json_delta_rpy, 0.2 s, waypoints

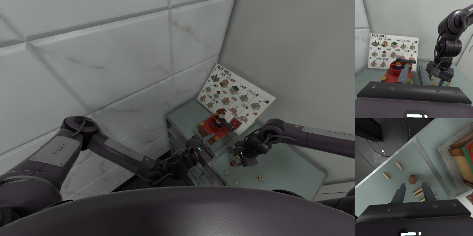R 305 -328 87, 0 0 -100, 100 7 0, 44. L 350 -177 259, 56 -81 -17, -82 -57 0, 26. Base. Camera 126 -6 741, 58 -2 -82, -4 -100 0

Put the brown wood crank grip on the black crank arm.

{"right": {"position": {"x": -4.6, "y": 1.4, "z": -17.0}, "rotation": {"roll": 0.1, "pitch": 0.1, "yaw": 1.5}}, "left": {"position": {"x": 0.7, "y": 0.2, "z": -0.7}}, "base": {"forward": -0.1, "left": 0.0, "turn_left": 0.0}}
